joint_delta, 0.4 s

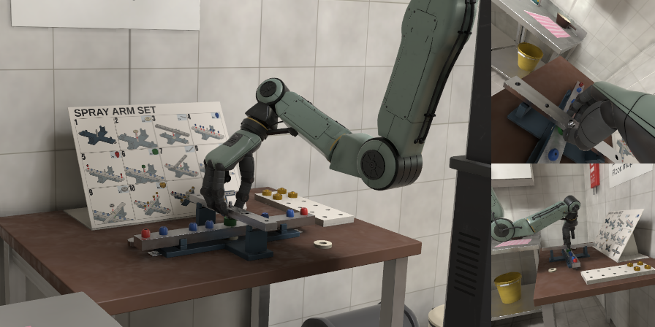R joints -9 10 102 38 -103 -71, 491 187 85, 0 0 -100, -2 100 0, 22, tips 20 35 148, 31 76 150, 8 76 150, -13 52 67. Torso joints 753. Base. Camera -860 998 487, 83 -52 -19, -53 -85 3

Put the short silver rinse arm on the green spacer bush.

R500498485497513490485t504532488i498483494m499485493r500500500 B500500500
